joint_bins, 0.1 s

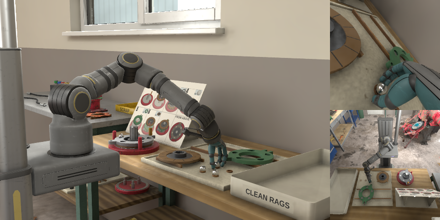R joints -15 66 -59 99 -69 -59 77, 526 -179 21, 0 0 -100, 99 16 0, 30, tips 13 18 105, 20 60 105, 5 61 105. Torso joints 570. Base. Camera -529 -1175 460, 63 76 -17, 77 -64 0

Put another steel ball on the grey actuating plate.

128 128 128 128 128 128 128 74 128 133 128 128 124 128 128 124 128 128 128 128 128
